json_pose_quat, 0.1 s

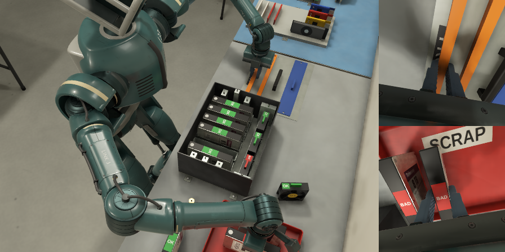R 555 -309 100, 0 0 -100, 0 -100 0, 26. L 371 376 16, 1 1 -100, 100 -2 1, 15. Base. Camera 514 -627 1017, -23 54 -81, 92 39 -1
{"right": {"position": [0.555, -0.309, 0.100], "rotation": [0.001, 1.000, -0.002, -0.001], "gripper": 0.026}, "left": {"position": [0.371, 0.376, 0.016], "rotation": [0.000, -0.713, -0.701, -0.004], "gripper": 0.015}, "base": [0.000, 0.000, 0.000]}

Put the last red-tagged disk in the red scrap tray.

{"right": {"position": [0.555, -0.308, 0.096], "rotation": [-0.002, 1.000, -0.002, -0.003], "gripper": 0.044}, "left": {"position": [0.372, 0.376, 0.015], "gripper": 0.000}}
